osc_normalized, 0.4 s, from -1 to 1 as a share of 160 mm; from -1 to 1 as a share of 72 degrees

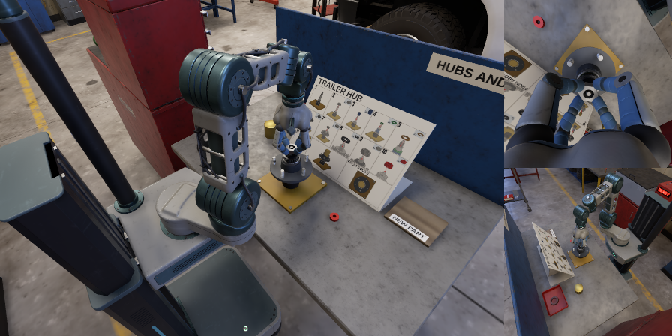R 427 -38 180, 0 0 -100, -2 100 0, 26, tips 0 -21 155, 25 0 156, 0 24 156, -24 0 156. Base. Camera -17 -520 742, 37 61 -70, 81 -58 -8

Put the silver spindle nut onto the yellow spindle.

[-0.001, 0.000, -0.026, 0.000, 0.002, -0.001, 0.86, 0.000, 0.000, 0.000, 0.000, 0.006, 0.002, 0.000, 0.000, 0.000, 0.001, 0.006, 0.002, 0.000, 0.000, 0.000]
